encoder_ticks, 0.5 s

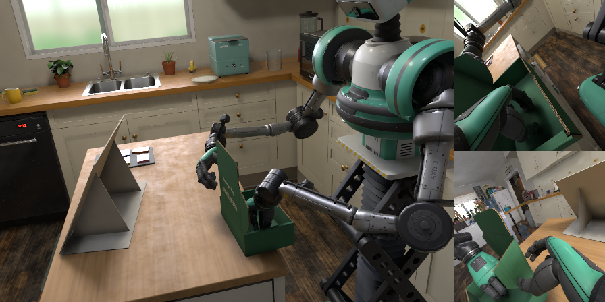R joints 12 29 -11 93 94 -65 -4, 449 -101 983, -30 81 -50, 91 40 9, 43, tips 16 16 125, 23 74 125, 7 74 125, -10 40 66, -22 39 59. L joints 22 33 -45 108 59 -67 -43, 367 31 878, 7 2 -100, -6 100 1, 26, tips 15 -26 124, 23 -66 125, 6 -67 125, -10 -41 66, -22 -40 59. Torso joints 361. Base. Camera 602 919 1516, -16 -91 -39, -98 20 -8
2186,2380,1921,3110,3122,1310,2002,43,16,16,125,23,74,125,7,74,125,-10,40,66,-22,39,59,2304,2423,1534,3275,2716,1280,1560,26,15,-26,124,23,-66,125,6,-67,125,-10,-41,66,-22,-40,59,361,0,0,2048

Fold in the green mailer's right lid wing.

2190,2379,1920,3105,3121,1311,2002,37,17,22,124,23,74,125,7,74,125,-10,40,67,-21,39,59,2302,2416,1523,3259,2697,1284,1560,38,15,-26,125,26,-90,127,6,-67,125,-10,-41,66,-22,-39,59,360,0,0,2048
